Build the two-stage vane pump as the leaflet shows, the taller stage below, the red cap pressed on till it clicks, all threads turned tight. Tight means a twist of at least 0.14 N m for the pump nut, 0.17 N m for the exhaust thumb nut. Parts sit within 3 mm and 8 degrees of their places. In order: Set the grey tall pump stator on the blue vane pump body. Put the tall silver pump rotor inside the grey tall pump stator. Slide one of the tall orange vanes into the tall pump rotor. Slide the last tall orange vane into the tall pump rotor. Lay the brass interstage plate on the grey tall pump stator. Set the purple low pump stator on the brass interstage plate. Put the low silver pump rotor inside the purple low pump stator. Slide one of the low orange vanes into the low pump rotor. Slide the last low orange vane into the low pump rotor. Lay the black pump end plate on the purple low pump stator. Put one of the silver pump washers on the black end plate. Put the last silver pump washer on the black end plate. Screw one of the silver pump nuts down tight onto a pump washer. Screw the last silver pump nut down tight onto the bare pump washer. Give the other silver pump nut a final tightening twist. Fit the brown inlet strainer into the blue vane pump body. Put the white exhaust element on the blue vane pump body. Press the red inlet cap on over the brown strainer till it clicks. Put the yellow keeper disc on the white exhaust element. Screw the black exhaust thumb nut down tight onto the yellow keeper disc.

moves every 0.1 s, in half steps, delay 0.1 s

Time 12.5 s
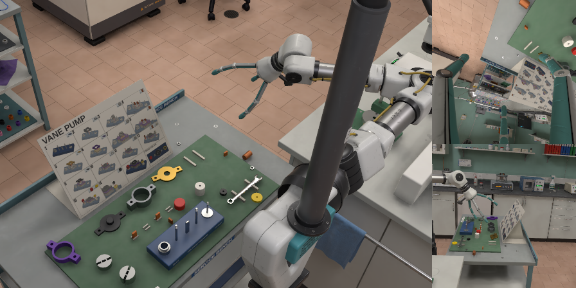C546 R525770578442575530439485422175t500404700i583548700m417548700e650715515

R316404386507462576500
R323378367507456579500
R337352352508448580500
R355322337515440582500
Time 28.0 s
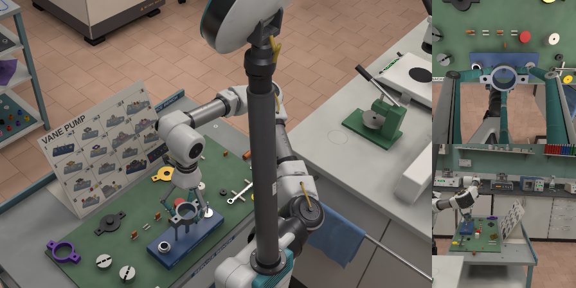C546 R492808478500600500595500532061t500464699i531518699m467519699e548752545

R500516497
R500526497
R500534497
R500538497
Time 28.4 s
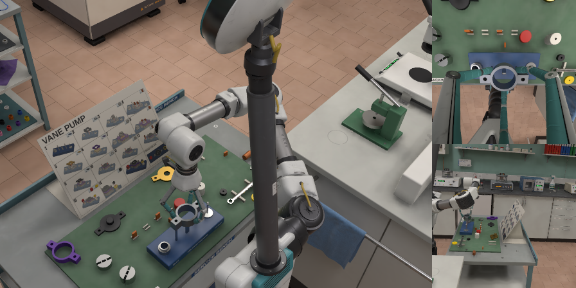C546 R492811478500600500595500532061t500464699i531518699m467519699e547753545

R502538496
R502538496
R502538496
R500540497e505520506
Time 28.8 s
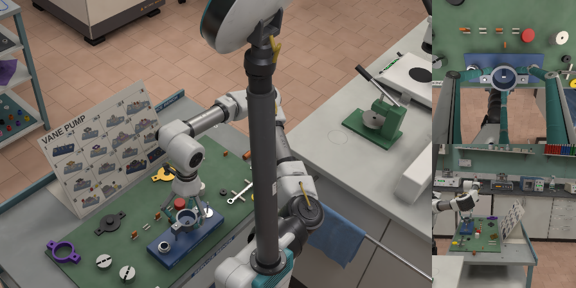C546 R493817478500600500595500532061t500464699i531518699m467519699e547757546

R500540497
R502538496
R500532497
R500524497
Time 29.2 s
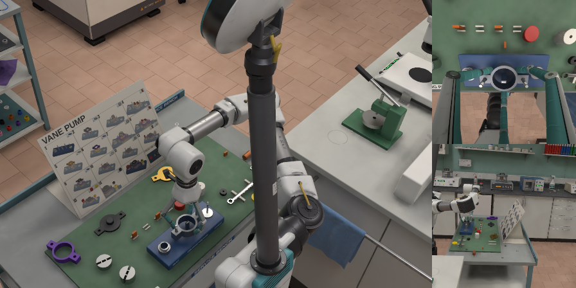C546 R493824478500600500595500532061t500464699i531518699m467519699e547760547

R500514497
hold
hold
hold
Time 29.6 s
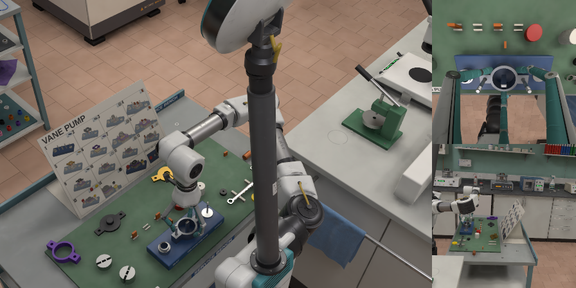C546 R493828478500600500595500532061t500464699i531518699m467518699e547762547

R500500497t500508499i489494498m512493498
Rt500499500i500500501m500500501
Ri501500500m499500500
Rt500499500i501501500m499501500
Rt500498500i501501500m499501500
Rt500497500i502501500m498501500
Rt500495500i504502500m496502500
Ri504502500m497502500
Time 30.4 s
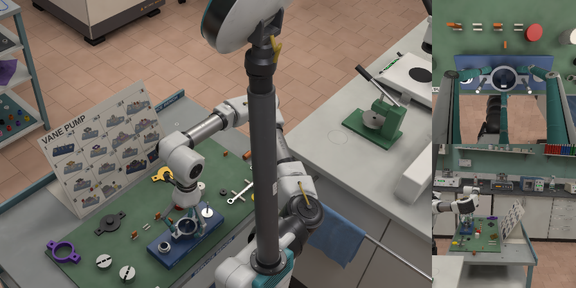C546 R493828478500600500595500532068t500460699i534520700m464520700e547762547

hold
hold
R500488497
R500466497
R499440496
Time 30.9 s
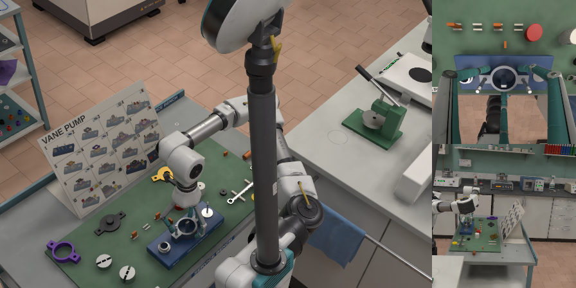C546 R493828478500600500595500532074t500457699i537522700m462522700e547762547

R499414496
R495404491t500505501i496497500m505497500e504450486
R487404485502496499500
R469426466502490499500t500505500i496498500
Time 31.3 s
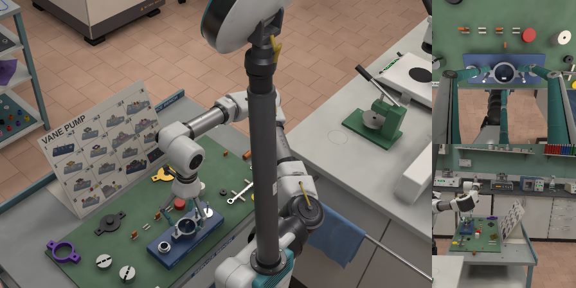C546 R492816478500600500595500532072t500458699i537521700m463521700e547756546

R445458445500480500500m502499500
R424492426500472500500t500510498i489494498m512494498
R412518415500466500500t500502500i498499500m502499500
R406536409500466500500t500506499i492495498m508495498
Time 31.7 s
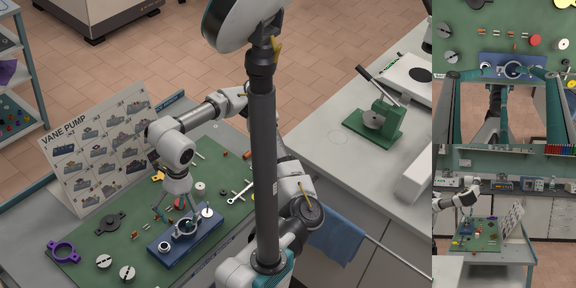C546 R485808471500600500592500540057t500466699i530518699m470517699e537750540

R405544407500464500500t500496501i504502501m496502501
R405546407498464501500i503502501e395518432
R406548409500464503500
R411550411500466503500
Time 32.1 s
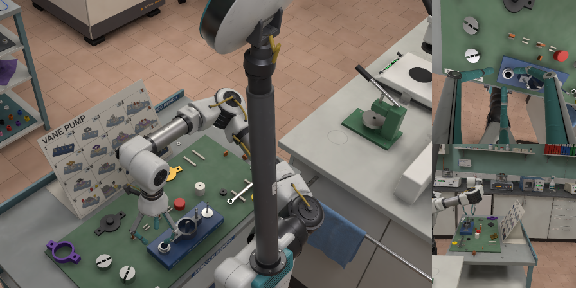C546 R470814457501600500582499557055t500465699i529517699m471517700e517752530

R417552418500470503500
R430550431500476503500
R449546449
R469536466
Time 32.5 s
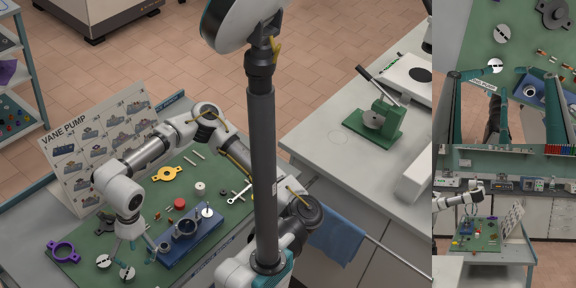C546 R454824443501600500570499572058t500464700i530518700m470518700e501757516

hold
R494510490500500500500
hold
R500498497
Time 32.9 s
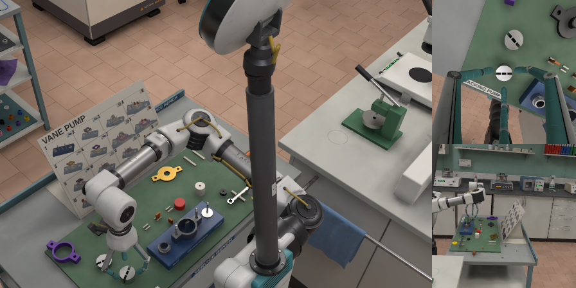C546 R451827440500600500568500573058t500464700i530518700m470518700e499758515

hold
hold
hold
R499512498
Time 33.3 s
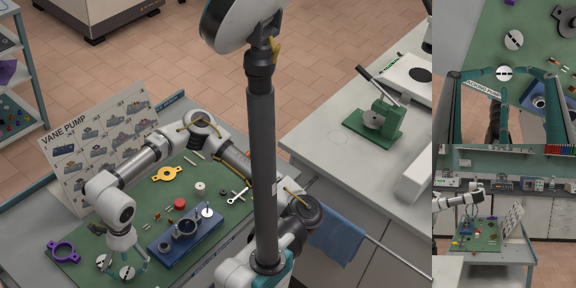C546 R451827440500600500569500573058t500464700i530518700m470518700e499758515

R500526500
R500534500
R500532500
hold
